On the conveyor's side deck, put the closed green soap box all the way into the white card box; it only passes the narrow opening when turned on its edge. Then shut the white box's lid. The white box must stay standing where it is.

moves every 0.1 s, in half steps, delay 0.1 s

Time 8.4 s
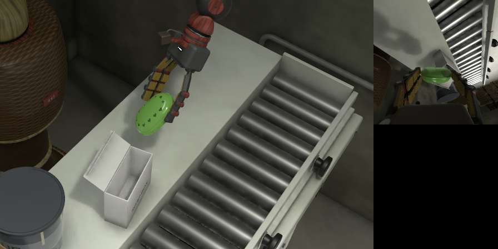C550 R513775498465586462546481413084e455658556

R480476464515524474500
R480478464515524474500
R479480463515524474500
R477486461516524476500
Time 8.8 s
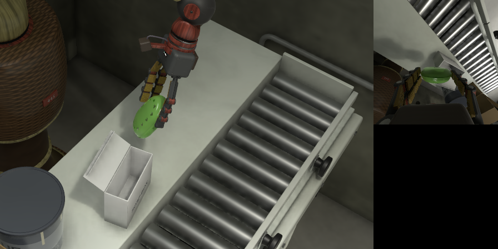C550 R511771491475594477528484405084e446654551

R478488459517524474500
R476492457516524473500
R475492456515524474500
R475494456516524476500
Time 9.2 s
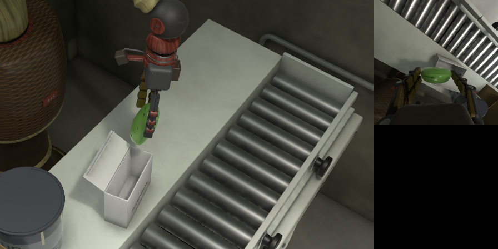C550 R506768482493600494506494400084e438652546

R475496456516524476500
R475500453515524474500
R474502451515524474500
R475504456514522477500
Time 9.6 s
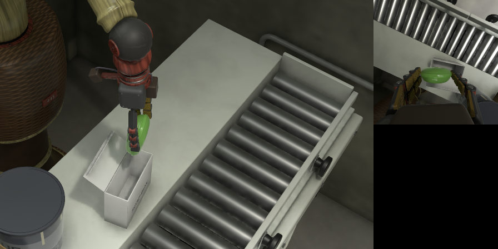C550 R502768473509599504490505401084e432652539

R479504463511518480500
R484504472508514485500
R487500479506510489500
R494498490503506495500
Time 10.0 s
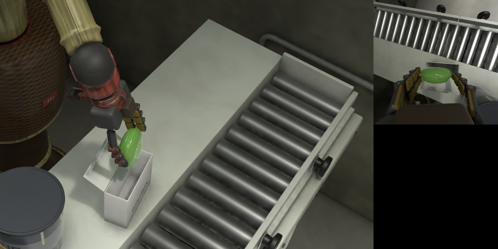C550 R497770463528595512476519405084e428654533

hold
hold
hold
hold
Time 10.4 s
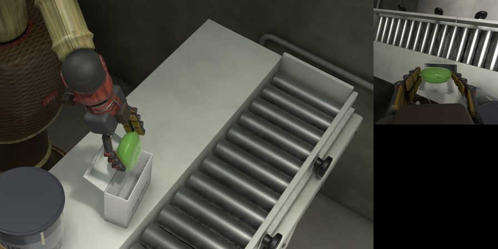C550 R497770461530594513474521406084e427654531

hold
R498494504
R498494507
R498494507
hold
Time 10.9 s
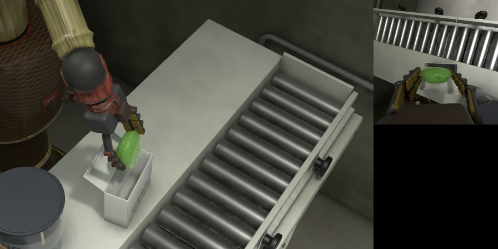C550 R496770462530594513474521406084e427654532

hold
R501516504503502500500
R504538505506504500500
R508562506507506499500
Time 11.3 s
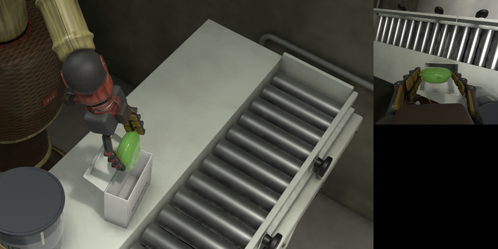C550 R497772462530594514473522406084e427655531

R510572505507508499500
R508576509
R505568512
R500560513
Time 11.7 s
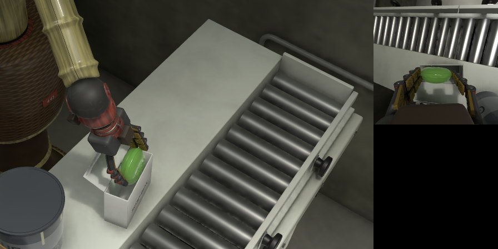C550 R499788463531594517470526408084e432661524

R502552511
R504544507
R507536505
R507524502
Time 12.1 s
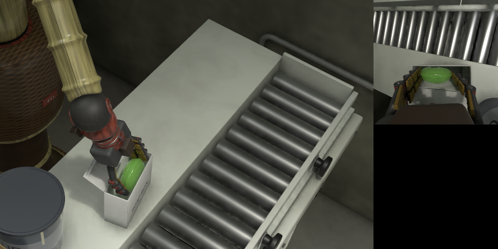C550 R500800464531594516470526408084e435666521

R504514502
hold
hold
hold
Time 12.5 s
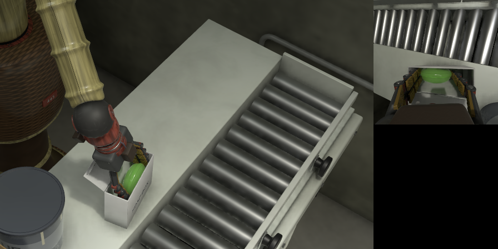C550 R501803464531594516470526408084e436668519

hold
R500498503500500500510
R500498503500500500507
hold
hold
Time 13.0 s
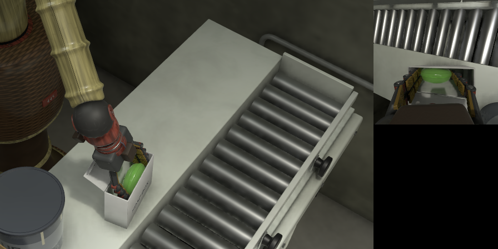C550 R501803464531594516470526408085e436668519

R497494503
R496486501
R493474498
R486458496
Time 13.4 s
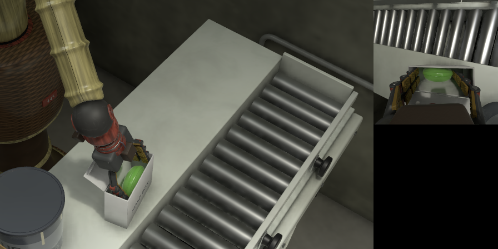C550 R500803464531594516470526408094e436668519

R482446494
R481436493
R479432491
R479436491
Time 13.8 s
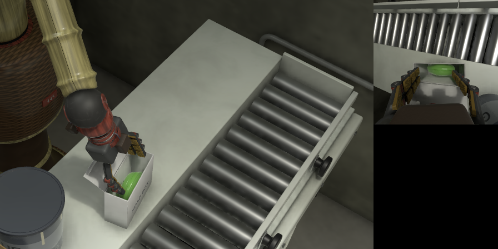C550 R497792462531594516470526408091e432663522

R483448493
R490468498
hold
hold
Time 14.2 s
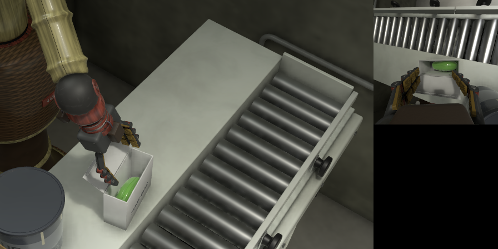C550 R494782460531594516470526408091e428659525

hold
R484480509495502497460
R466460516487504490460
R444450527477506486460
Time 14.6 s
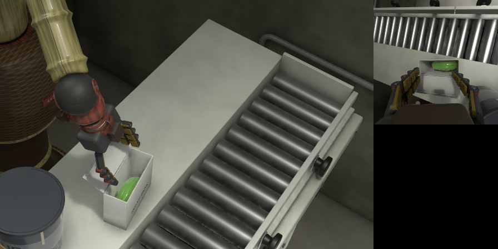C550 R493781460532594515469525408091e427658527

R429456534472508482500
R424490537472508482460
R427526534473506481460
R440554528476506484460
